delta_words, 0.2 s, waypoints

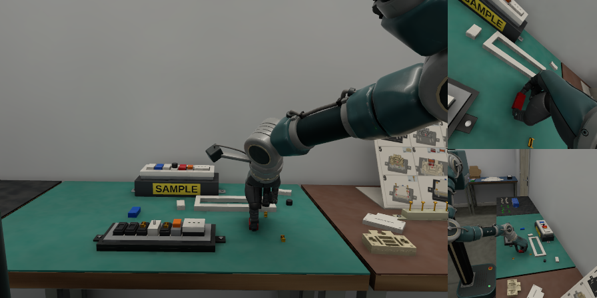R 73 293 662, -1 100 -1, 5 1 100, 21, tips 15 21 124, 15 71 125, 7 44 68, -10 40 60, -21 40 55. Base. Camera 309, 0 19 98, 100 -2 0

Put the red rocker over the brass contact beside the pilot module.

R left 1 up 1 close 15t501512498i501489497m500500498r500500498l500500498 B500500500
